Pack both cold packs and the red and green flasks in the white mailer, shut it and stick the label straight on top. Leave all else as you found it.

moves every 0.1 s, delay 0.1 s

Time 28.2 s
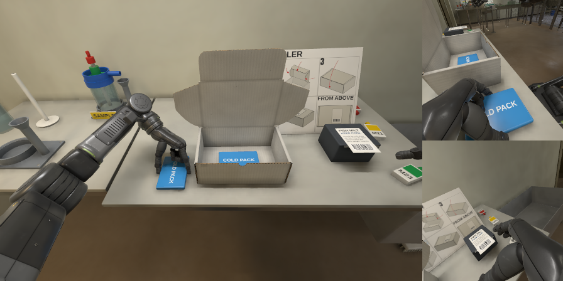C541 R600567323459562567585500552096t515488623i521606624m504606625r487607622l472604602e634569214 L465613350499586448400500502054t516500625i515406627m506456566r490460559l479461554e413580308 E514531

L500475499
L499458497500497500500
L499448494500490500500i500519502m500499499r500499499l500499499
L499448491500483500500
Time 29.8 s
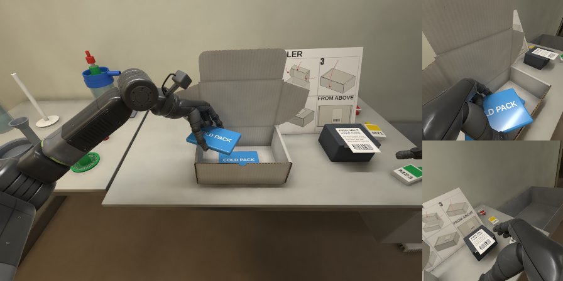C541 R600566323459562567585500552096t515488623i521606624m504606625r487607622l472604602e634569214 L499581353547586479460500408055t514500625i515405627m506455563r490458556l478458551e403573305 E514531

L538516509501474500500
L528529507501480500500t502481501r500499500
L513540506500490500500e514518500
L502544504e501519494
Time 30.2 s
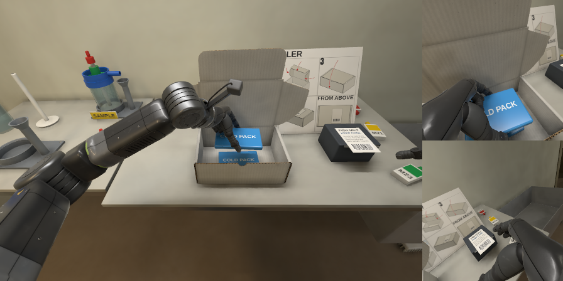C541 R600567323459562567585500552096t515488623i521606624m504606625r487607622l472604602e633569214 L516590357552586498496500400055t515500625i515405627m506455563r490458556l478458551e418578311 E514531

L499540503e498518493
L499532501
L499524500
L499514500t501490501i500509501
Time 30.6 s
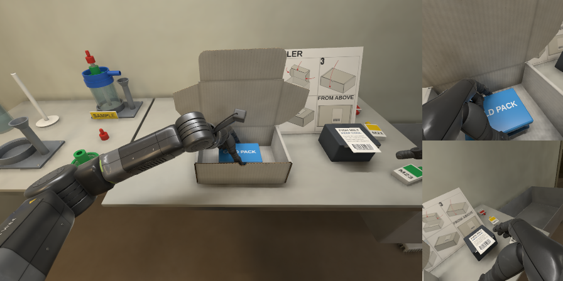C541 R600566323459562567585500552096t515488623i521606624m504606625r487607622l472604602e633569214 L516606358552586498497499400055t515501625i515405627m506455563r490457556l478458551e418584308 E514531

L499506500t500500499i500501500
Lt500501500i500499500
L499499499t500501500i500498500
Lt500501501i500498500
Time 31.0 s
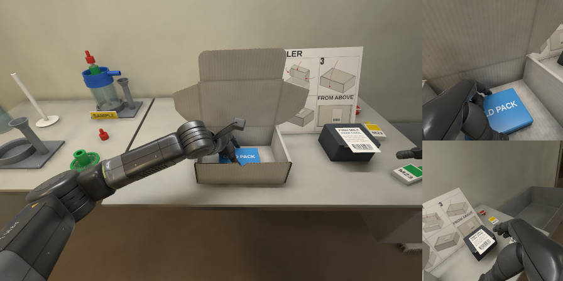C541 R600566323459562567585500552096t515488623i521606624m504606625r487607622l472604602e633569214 L516609359552586498497499400058t515503624i515403626m506455563r490457556l478458551e418585307 E514531

Lt500502501i500499500
Lt500503500i500498499
hold
hold
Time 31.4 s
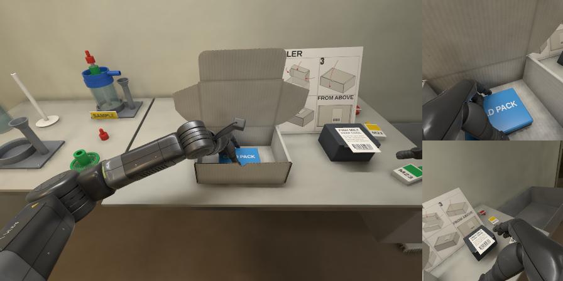C541 R600566323459562567585500552096t515488623i521606624m504606625r487607622l472604602e633569214 L516609359552586498497499400061t515505625i515402626m506455563r490457556l478458551e418585307 E514531

hold
Li500496499
Li500495498
hold
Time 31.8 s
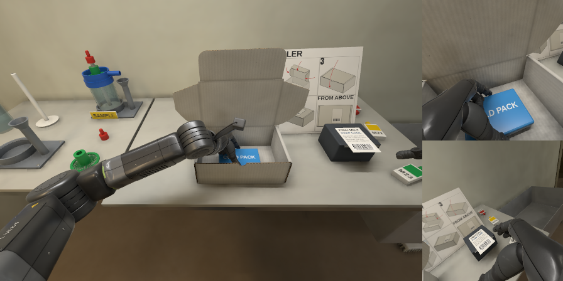C541 R600566323459562567585500552096t515488623i521606624m504606625r487607622l472604602e633569214 L516609359552586498497499400063t515506624i515402626m506455563r490457556l478458551e418585307 E514531

Lt500503500m500501504r500501504l500501501
Li500496499m500502507l501502505
Lm500501507r500501503
Lt500501500m500500505r500500502l500501503
Li500497499m500499504r500500502l500500503
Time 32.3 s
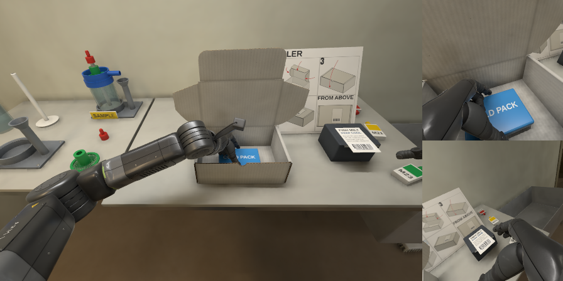C541 R600566323459562567585500552096t515488623i521606624m504606625r487607622l472604602e633569214 L516609359552586498497499400066t515509624i515399625m506457570r490458560l479460555e418585307 E514531

hold
Lm500500502r500500502
Lr500500502l500500502
Lm500500501r500500502
Lr500500502
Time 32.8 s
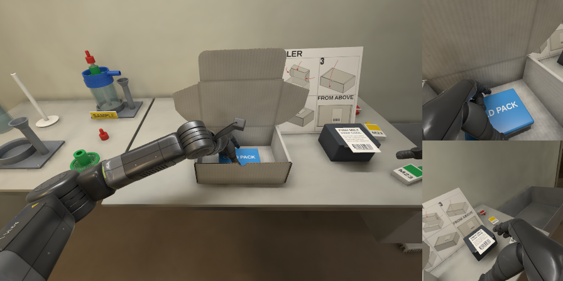C541 R600566323459562567585500552096t515488623i521606624m504606625r487607622l472604602e633569214 L516609359552586498497499400067t515510624i515399625m506456574r490458564l478460559e418585307 E514531

Ll501501501
Lr500501501
Lr500501501
L498498499
Lr500501501
hold
L499499500
hold
L499496499
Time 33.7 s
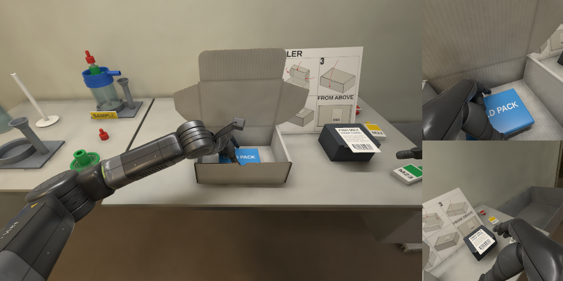C541 R600566323459562567585500552096t515488623i521606624m504606625r487607622l472604602e633569214 L516609359552586498497499400067t515510624i515399625m506456574r490460566l479461560e417585307 E514531

L499481498
L499465498
L499453496e503477509
L499450493t500498501i500499500e504474510
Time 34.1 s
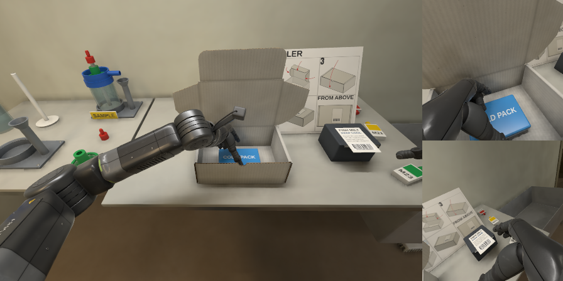C541 R600566323459562567585500552096t515488623i521606624m504606625r487607622l472604602e633569214 L516597358552586498497499400067t515510624i515399625m506456574r490460566l479461560e418580310 E514531

L498446489e504474509
L497446486500500500500t500496500i500502500e505474509
L495445482t500495500i500505500e504472508
L494444477t500493500i500507500e504471506
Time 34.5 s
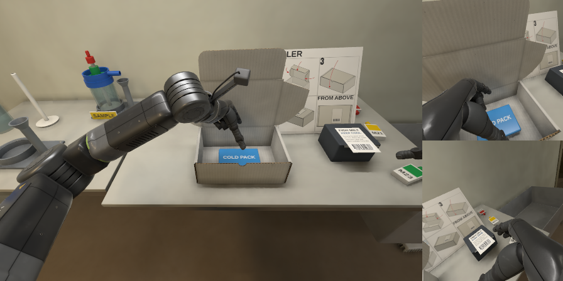C541 R600566323459562567585500552096t515488623i521606624m504606625r487607622l472604602e633569214 L515574352552586499498500400063t515507624i515401625m506456574r490460566l479461560e419568313 E514531

L493442475t500490500i500505500e505469505
L493445476t500493499i500506500e506469505
L495466485t500501499i500503500
L498488494t500498501i500511501m500500499r500500499l500500499
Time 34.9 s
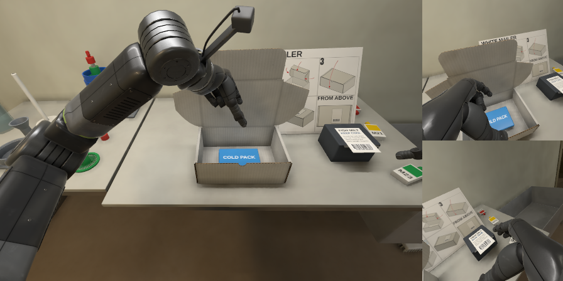C541 R600566323459562567585500552096t515488623i521606624m504606625r487607622l472604602e633569214 L513554344552586499498500400050t515498624i515409625m506456574r490460566l479461560e421557315 E514531

Lt500498500i500502500m500500501r500499500l501500500
Lt500491500i500507500m500500499r500500499l500500499
Lt501485500i501511500m500500497r500500497l500499498
Lt500501500i500497500m501500500r500500501l500500501 B501499500
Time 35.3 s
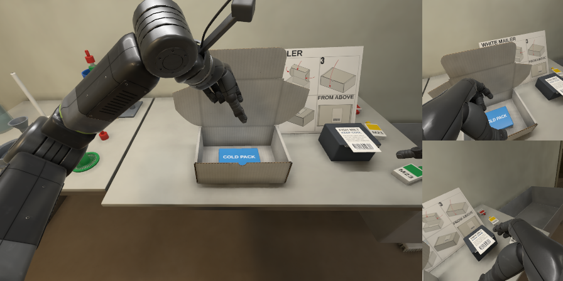C541 R600566323459562567585500552096t515488623i521606624m504606625r487607622l472604602e633569214 L513554343552586498498500400038t515490625i515417626m506456573r490460565l479461559e422557315 E514531

Lm500500501r500500501l500500501 B502494500
Lm500500502r500500502 B504488500
B507482499
B510477499
